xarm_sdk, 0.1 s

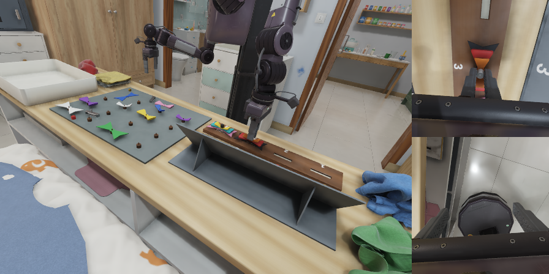R 442 -110 835, 0 0 -100, -26 -96 0, 110. L -28 577 833, 0 0 -100, 59 81 0, 13. Base. Camera 184 1130 1157, -9 -84 -53, -99 3 12
right.set_servo_cartesian([441.7, -110.2, 835.3, 179.9, 0.1, -15.3])
right.set_gripper_position(850)
left.set_servo_cartesian([-28.0, 576.8, 833.5, -179.9, -0.1, 144.1])
left.set_gripper_position(100)
base.move(0.0, 0.0, 0.0)

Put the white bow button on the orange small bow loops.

left.set_servo_cartesian([-27.7, 576.7, 829.0, -179.9, -0.1, 144.1])
left.set_gripper_position(56)
base.move(0.0, -0.3, 0.0)
